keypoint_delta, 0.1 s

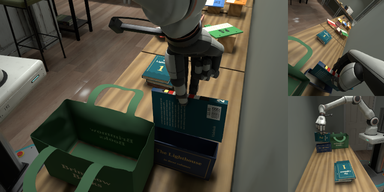R 102 363 431, 10 98 -17, 42 11 90, 11, tips 21 53 175, 33 84 178, 8 84 177, -14 61 79, -31 60 72. Base. Camera 631, 0 65 76, 100 0 0

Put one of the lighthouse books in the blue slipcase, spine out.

R504508488501501506490500488t502525490i497482493m499483491r500500500l501500500 B500500500
